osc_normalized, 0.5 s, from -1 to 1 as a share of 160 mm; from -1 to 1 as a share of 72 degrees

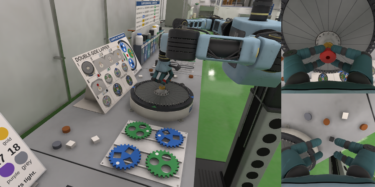R 342 -311 153, 0 1 -100, -72 -69 0, 26, tips 19 -21 109, 19 21 109, -19 21 109, -19 -21 109. L 403 -26 107, 0 0 -100, 51 86 0, 10, tips 19 13 108, 19 -13 108, -19 -13 108, -19 13 108. Base. Camera 376 834 503, 14 -87 -47, -98 -17 3

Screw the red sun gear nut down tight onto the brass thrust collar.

[0.000, 0.000, 0.000, 0.000, 0.000, 0.000, 0.54, 0.000, 0.000, 0.000, 0.000, 0.000, 0.000, 0.000, 0.000, 0.000, 0.000, 0.000, 0.000, -0.002, 0.003, -0.013, 0.000, 0.000, 0.000, 0.88, 0.000, 0.000, 0.000, 0.000, 0.000, 0.000, 0.000, 0.000, 0.000, 0.000, 0.000, 0.000, 0.000, 0.000, 0.000]
